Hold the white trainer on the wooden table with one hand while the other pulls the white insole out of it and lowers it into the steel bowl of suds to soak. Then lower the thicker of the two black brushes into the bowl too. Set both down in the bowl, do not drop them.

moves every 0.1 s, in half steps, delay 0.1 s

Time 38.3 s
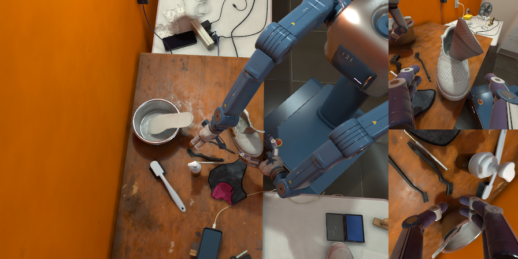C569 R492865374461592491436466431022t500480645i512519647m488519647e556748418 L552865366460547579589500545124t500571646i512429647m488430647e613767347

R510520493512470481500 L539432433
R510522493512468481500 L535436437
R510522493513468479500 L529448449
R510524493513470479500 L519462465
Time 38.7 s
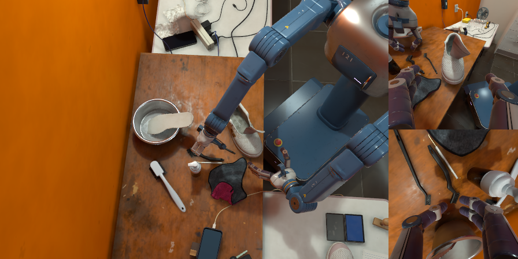C569 R494871372477597493450482415022t500480645i512519647m488519647e552755419 L559853353460547579589500545124t500571646i512429647m488430647e621757340

R511526498513472479500 L513476479
R513528505510476482500 L509488492
R514528509509484486500
R512516510504492493500
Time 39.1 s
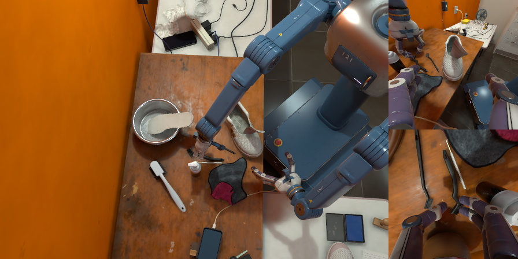C569 R495877371491600499464495407022t500480645i512519647m488519647e549766419 L561850349461547579589500545124t500571646i512429647m488430647e623755338

R514506515
hold
hold
R515506513503500497500
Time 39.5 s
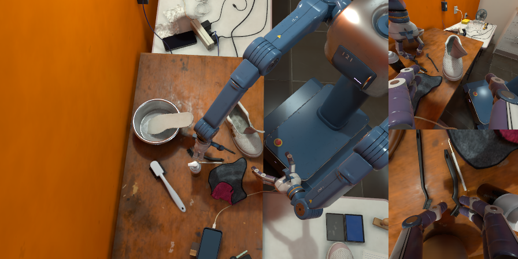C569 R495877371491600498465495406022t500480645i512519647m488519647e549767419 L561850349461547579590500545124t500571646i512429647m488430647e623755338

hold
R517512515
R516522517
R516536517
